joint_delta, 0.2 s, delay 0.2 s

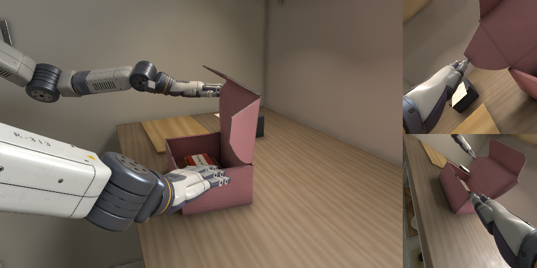R joints 75 50 -113 84 8 8 69, 606 -190 860, 24 25 -94, 62 70 35, 31, tips 56 104 74, 27 143 97, 3 155 100, -18 145 97, -40 123 85. L joints 41 29 -39 75 21 -33 26, 752 214 932, 47 -9 -88, -86 16 -48, 28, tips 54 -105 74, 27 -143 97, 5 -153 102, -17 -145 97, -40 -123 85. Torso joints 757. Base. Camera 538 -648 1181, 21 92 -33, 97 -23 -4

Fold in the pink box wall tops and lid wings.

R532472434483505496531484i497485513m504478520r500500500l501500500 L428476535616389412567501t501500500i500500500m500500500r500500500 T499 B500500500
